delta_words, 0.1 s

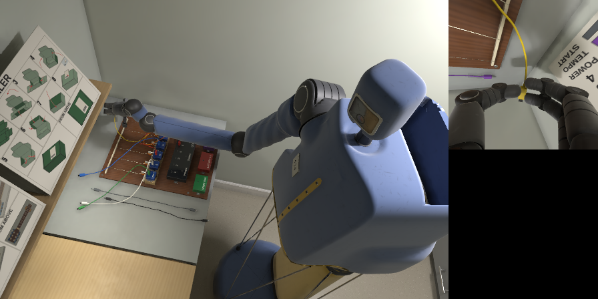R -369 1441 1136, -46 74 49, -89 -39 -24, 5, tips 0 -15 159, 15 12 160, -15 13 161. Base. Camera 1557, 10 83 55, 99 -12 0

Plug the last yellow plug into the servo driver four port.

R right 20 up 20 near 5 cw 10 tipleft 10 close 5t500505497i500496497m500495498 B500500500
